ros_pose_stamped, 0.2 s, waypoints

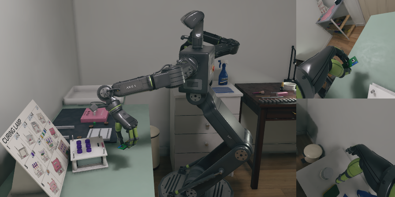R 219 -564 259, 2 -1 -100, 74 -67 2, 96, tips 15 -12 123, 21 106 124, 4 106 125, -13 107 122, -28 104 102. L 169 726 124, 0 0 -100, 98 -20 0, 24, tips 15 -26 125, 24 -65 125, 7 -64 125, -10 -41 58, -22 -42 52. Base. Camera -276 1686 661, 32 -89 -31, -94 -33 -2
right_pose: {position: {x: 0.2188, y: -0.5642, z: 0.2591}, orientation: {x: 0.913, y: 0.408, z: 0.007, w: 0.009}}
right_gripper: {position: 0.0960}
right_thumb: {thumb_x: 0.0150, thumb_y: -0.0121, thumb_z: 0.1231}
right_index: {index_x: 0.0211, index_y: 0.1057, index_z: 0.1242}
right_middle: {middle_x: 0.0040, middle_y: 0.1063, middle_z: 0.1253}
right_ring: {ring_x: -0.0125, ring_y: 0.1067, ring_z: 0.1216}
right_little: {little_x: -0.0282, little_y: 0.1044, little_z: 0.1022}
left_pose: {position: {x: 0.1692, y: 0.7265, z: 0.1236}, orientation: {x: -0.773, y: -0.634, z: 0.000, w: 0.001}}
left_gripper: {position: 0.0239}
left_thumb: {thumb_x: 0.0150, thumb_y: -0.0256, thumb_z: 0.1247}
left_index: {index_x: 0.0237, index_y: -0.0646, index_z: 0.1255}
left_middle: {middle_x: 0.0066, middle_y: -0.0645, middle_z: 0.1254}
left_ring: {ring_x: -0.0103, ring_y: -0.0413, ring_z: 0.0576}
left_little: {little_x: -0.0215, little_y: -0.0415, little_z: 0.0521}
base: {forward: 0.0000, left: 0.0000, turn_left: 0.000}

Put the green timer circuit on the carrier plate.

right_pose: {position: {x: 0.2193, y: -0.5643, z: 0.2589}, orientation: {x: 0.913, y: 0.408, z: 0.007, w: 0.009}}
right_thumb: {thumb_x: 0.0149, thumb_y: -0.0120, thumb_z: 0.1231}
right_index: {index_x: 0.0211, index_y: 0.1056, index_z: 0.1243}
right_ring: {ring_x: -0.0126, ring_y: 0.1067, ring_z: 0.1216}
left_pose: {position: {x: 0.1712, y: 0.7259, z: 0.1236}, orientation: {x: -0.780, y: -0.625, z: 0.000, w: 0.001}}
left_gripper: {position: 0.0091}
left_thumb: {thumb_x: 0.0153, thumb_y: -0.0338, thumb_z: 0.1230}
left_index: {index_x: 0.0237, index_y: -0.0605, index_z: 0.1245}
left_middle: {middle_x: 0.0064, middle_y: -0.0598, middle_z: 0.1236}
left_ring: {ring_x: -0.0105, ring_y: -0.0415, ring_z: 0.0575}
left_little: {little_x: -0.0207, little_y: -0.0408, little_z: 0.0526}
base: {forward: -0.0003, left: 0.0000, turn_left: 0.000}
